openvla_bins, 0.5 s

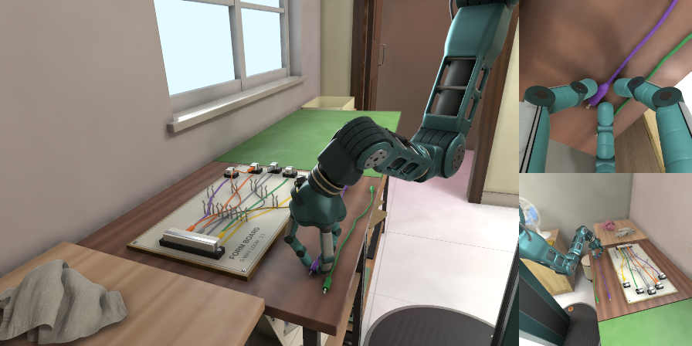R 109 164 609, 7 93 37, 94 7 -34, 22, tips 0 -19 152, 16 10 153, -17 10 152. Base. Camera 400, -7 -93 -37

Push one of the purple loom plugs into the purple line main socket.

130 128 127 128 130 129 39 128 128 128 128 128 128 128 128 128 128 128 128
